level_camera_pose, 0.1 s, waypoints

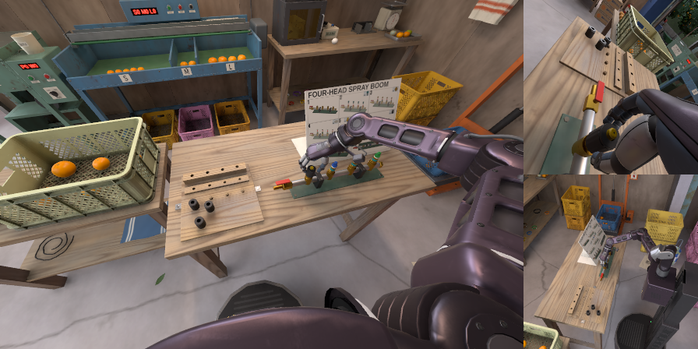R 174 469 388, 1 100 0, -100 1 10, 34, tips 12 16 104, 20 62 105, 6 63 105, -8 34 55, -18 33 48. Base. Head -9 52. Camera 573, 0 79 61, 100 0 0
R543617347501600500400501510034t500500500i500500500m500500500r500500500l500500500 B500500500 E500500

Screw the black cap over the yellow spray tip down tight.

R543617347501600500402501480028t500505500i500496500m500495500l501499502
